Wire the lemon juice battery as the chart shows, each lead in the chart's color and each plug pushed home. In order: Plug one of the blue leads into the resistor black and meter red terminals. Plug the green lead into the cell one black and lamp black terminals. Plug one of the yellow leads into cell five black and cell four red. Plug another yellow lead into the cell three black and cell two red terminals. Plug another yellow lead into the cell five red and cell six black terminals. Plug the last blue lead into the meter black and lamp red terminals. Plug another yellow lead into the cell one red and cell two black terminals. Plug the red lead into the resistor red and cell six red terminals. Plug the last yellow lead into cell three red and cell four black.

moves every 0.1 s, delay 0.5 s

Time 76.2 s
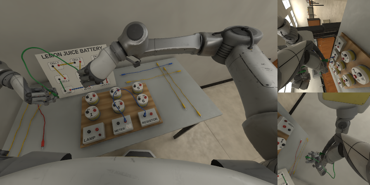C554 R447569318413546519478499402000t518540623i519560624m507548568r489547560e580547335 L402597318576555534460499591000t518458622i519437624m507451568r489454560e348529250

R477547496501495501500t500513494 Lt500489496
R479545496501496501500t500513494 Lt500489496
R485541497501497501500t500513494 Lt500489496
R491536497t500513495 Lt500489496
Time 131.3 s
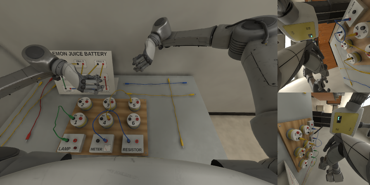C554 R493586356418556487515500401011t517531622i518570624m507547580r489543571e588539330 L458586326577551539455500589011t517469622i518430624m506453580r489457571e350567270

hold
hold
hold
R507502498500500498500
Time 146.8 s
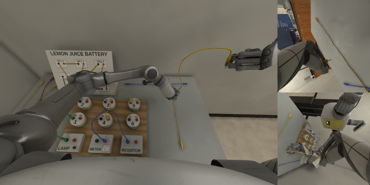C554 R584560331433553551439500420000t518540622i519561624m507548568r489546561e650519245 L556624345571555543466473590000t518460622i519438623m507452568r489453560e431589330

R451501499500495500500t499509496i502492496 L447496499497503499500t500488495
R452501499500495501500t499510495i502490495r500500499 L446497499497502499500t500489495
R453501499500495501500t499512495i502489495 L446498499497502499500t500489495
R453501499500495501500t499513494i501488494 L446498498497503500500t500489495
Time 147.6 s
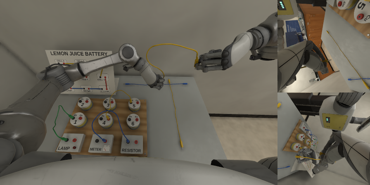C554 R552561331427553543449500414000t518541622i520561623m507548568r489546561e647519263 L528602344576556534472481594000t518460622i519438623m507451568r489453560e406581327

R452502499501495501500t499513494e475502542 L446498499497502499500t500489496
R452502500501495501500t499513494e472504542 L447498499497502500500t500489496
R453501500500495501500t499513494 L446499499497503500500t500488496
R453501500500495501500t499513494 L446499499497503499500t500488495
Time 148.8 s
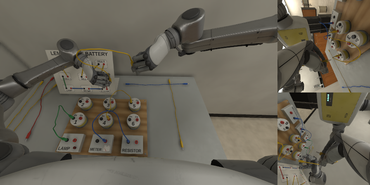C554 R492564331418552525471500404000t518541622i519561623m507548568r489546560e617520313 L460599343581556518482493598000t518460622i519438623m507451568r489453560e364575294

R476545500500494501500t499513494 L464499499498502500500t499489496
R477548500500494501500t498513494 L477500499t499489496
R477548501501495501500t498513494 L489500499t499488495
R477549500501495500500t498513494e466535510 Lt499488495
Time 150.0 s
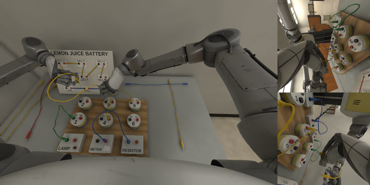C554 R450606332414550504495500400000t518541622i519561623m507548568r489546560e571551336 L420597342583555509489500599000t518460622i519438623m507451568r489453560e356566283

R501506498t498506498i501495498 Lt499489496
R501501499t498506498 Lt499488495
Rt498506497 Lt499488495
Rt498506497m500499501 Lt499489495
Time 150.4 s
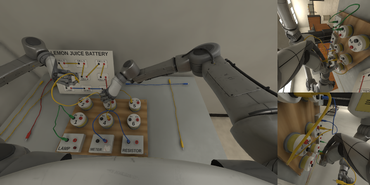C554 R446621332413550502498500400000t518541622i519561623m507548568r489546560e565562335 L420597342583555509489500599000t518460621i519438623m507451568r489453560e356566282

Rt498506497 Lt499489496
Rt498506498 Lt498489496
Rt498506498 L502499499t498489496
R503498499t498506498 L503499499t498488495
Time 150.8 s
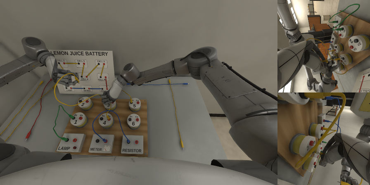C554 R446625332414550502498500400000t518540623i519561624m507549567r489546560e565565334 L420597342583555509489500599000t518460622i519438623m507451568r489453560e356566283

Rt498506497 L503499498t498488495
Rt498506497 Lt498488495
Rt498506497 Lt498489496
Rt498506498 L501498499t498489496
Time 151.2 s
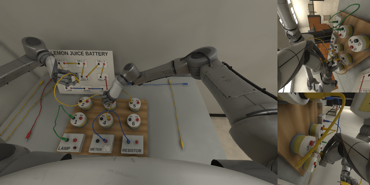C554 R446625332414550502497500400000t518540622i519561624m507548568r489546560e565565334 L420597342583555509489500599000t518460622i519438623m507451568r489453560e356566283

Rt498506498 Lt498489496
Rt498507498 Lt498488495
Rt498507498 Lt498488495
Rt498506497 Lt498488495
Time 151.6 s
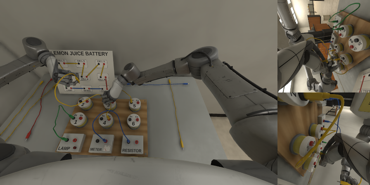C554 R447625332414550502497500400000t518540622i519561624m507548568r489546560e566564334 L420597342583555509489500599000t518460621i519438623m507451568r489453560e356566283

Rt498506497 Lt498489495
Rt498506497 Lt498489496
Rt498506498 Lt498489496
R500501499t498506498 Lt498488496
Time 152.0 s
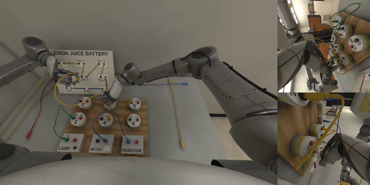C554 R447625332414550502497500400000t518540622i519561624m507548568r489546560e566564334 L421597342583555509489500599000t518460622i519438623m507451568r489453560e356566283

R500504498t498506498 Lt498488495
R500505498t498506497 Lt498488495
R501505499t498506497 Lt498488495
R502504499t498506497 Lt498489495
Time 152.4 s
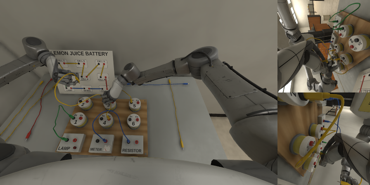C554 R447625332414550502497500400000t518540622i519561624m507548568r489546560e566564334 L421597342583555509489500599000t518460621i519438623m507451568r489453560e356566283

R502503498t498506498 Lt498489495
R502502499t498506498 Lt498488496
R502501499t498507498 Lt498488496
R504501499t498507497 Lt498488496
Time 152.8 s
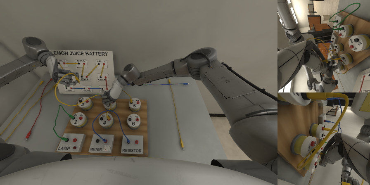C554 R447626332414550502497500400000t518540622i519561624m507548568r489546560e565566334 L421597342583555509489500599000t518460622i519438623m507451568r489453560e356566283

R505502500t498509497i501493497 Lt498488495
R505503500t498510496i501492496 Lt498488495
R503504499t498511495i502490495 Lt498488495
R502504499t498513494i502489494 Lt497488495
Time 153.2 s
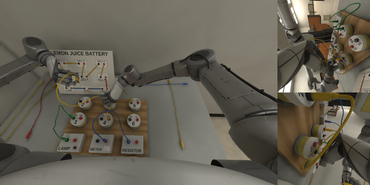C554 R447628332414550502498500400000t518540622i519561624m507548568r489546560e565567334 L421597342583555509489500599000t518460621i519438623m507451568r489453560e356566283

R501505499t498513494i502488494 Lt497488495
R501505499t498513495 Lt497489495
Rt501513495 Lt497489495
R502501499t501513495 Lt497488496
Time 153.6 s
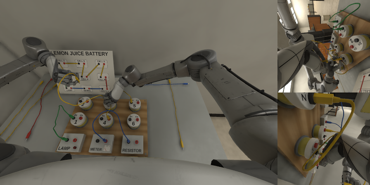C554 R448629332414550502497500400000t518540623i519561624m507548568r489546560e566567334 L421597342583555509489500599000t518460622i519438623m507451568r489453560e356566283

Rt501514495 Lt497488496
Rt501514495 Lt497488496
Rt501514494 Lt497488495
Rt501511495i502490494m500500501r500500502 Lt497488495
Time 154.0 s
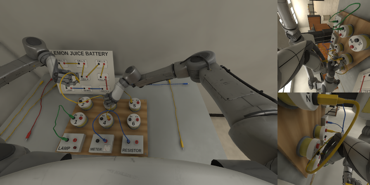C554 R448630332414550502498500400000t518540622i519561624m507548568r489546560e566569334 L421597342583555509489500599000t518460621i519438623m507451568r489453560e356566283

R501500499t500503498i501497498m500499506r500499506 Lt497488495
Rt499496499i499504499m500499510r500497508 Lt497488495
R501499498t499494500i499505500m500499506r500499506 Lt497488495
R501494498t499494500i499506500r500499506 Lt497488495
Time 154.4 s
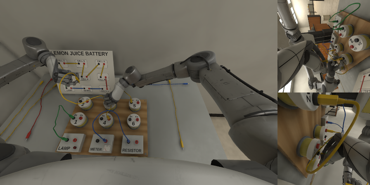C554 R448630332414550502497500400000t518541623i519561624m507548568r489546560e566569334 L421597342583555509489500599000t518460622i519438623m507451568r489453560e356566283

R501487499t500497501i500503501m499500502 Lt497488495
R500483499i500501500 Lt497488496
R498483498m500500504 Lt497488496
R497488499t500501500i500499500 Lt497488495
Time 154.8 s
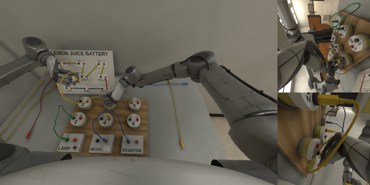C554 R448631332414550502497500400000t518540622i519562623m507547574r489545565e566568334 L421597342583555509489500599000t518460621i519438623m507451568r489453560e356566283

R497494499t500504499i500496499m500500501r500500499 Lt497488495
Rt500502500i500498500m500501501r500499500 Lt497488495
Rt500503499i500498499m500501500 Lt497488495
Rt500501500i500500501r500500501 Lt497488495
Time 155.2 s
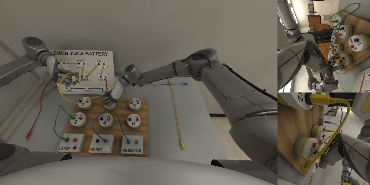C554 R448626332414550502497500400006t517535622i518567624m507547578r489544571e566566334 L421597342583555509489500599000t518460621i519438623m507451568r489453560e356566283

Rt500504500i500497500 Lt497488495
Rt501504500i501496500 Lt497488495
Rt501504500i501495500 Lt497488495
Rt501505500i501495500 Lt497488495
